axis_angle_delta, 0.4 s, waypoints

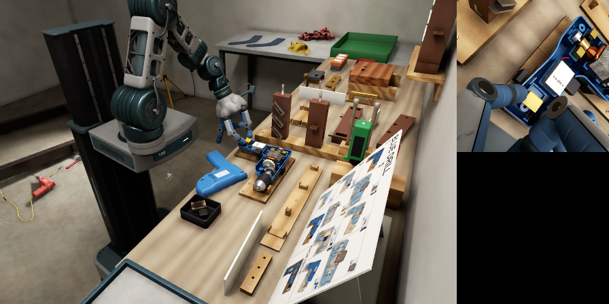R 342 225 69, 50 6 -87, 13 -99 0, 28, tips 0 -22 158, -24 0 99, 0 24 157, -124 0 138. Base. Camera 884 -538 624, -53 65 -55, 79 61 -3

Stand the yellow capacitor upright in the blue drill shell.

position: -0.2 0.0 -0.2; rotation: 0.15 -0.99 0.00 3.6; gripper: 2.8; thumb: 0.0 0.0 0.0; index: 0.0 0.0 0.0; middle: 0.0 0.0 0.0; ring: 0.0 0.0 0.0
base: 0.0 0.0 0.0
